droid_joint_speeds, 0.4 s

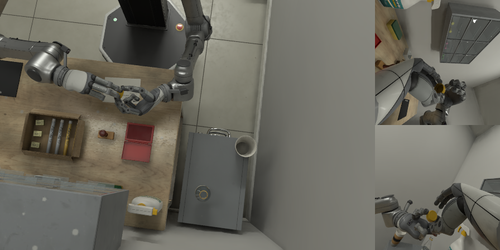R joints 53 43 -53 126 44 -18 32, 543 93 464, 14 78 -61, 22 58 78, 48, tips 13 19 134, 25 83 135, 6 83 135, -11 44 71. L joints 9 13 5 125 99 -51 76, 546 118 442, -14 -78 62, -90 35 24, 24, tips 15 -30 134, 25 -69 135, 7 -69 135, -11 -47 60. Torso joints 671. Camera 777 378 1495, -15 -3 -99, -13 99 -1

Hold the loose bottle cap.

[0.01, -0.05, -0.05, -0.06, -0.02, 0.03, -0.06, 0.55, 0.000, -0.003, -0.001, 0.000, 0.002, 0.000, 0.000, 0.002, 0.000, 0.000, 0.000, 0.000, 0.00, 0.00, 0.00, 0.00, 0.00, 0.00, 0.00, 0.92, 0.000, 0.000, 0.000, 0.000, 0.000, 0.000, 0.000, 0.000, 0.000, 0.000, 0.000, 0.000, 0.000]
